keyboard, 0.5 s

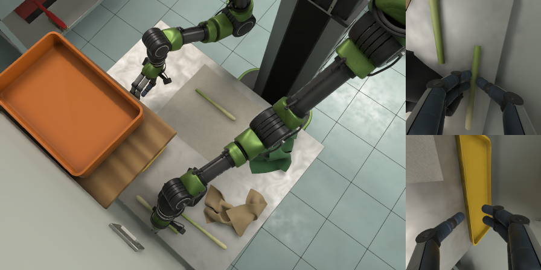R -238 1225 523, -50 64 -58, -42 -77 -49, 31, tips 0 -25 146, 12 23 147, -12 24 146. L -140 1292 66, -6 100 -7, -65 -9 -76, 7, tips 0 13 145, 12 -11 146, -12 -12 146. Base. Camera 2141, 0 96 28, 100 0 0

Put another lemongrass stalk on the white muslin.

L> d43 r45 w44 k1 j1 x7
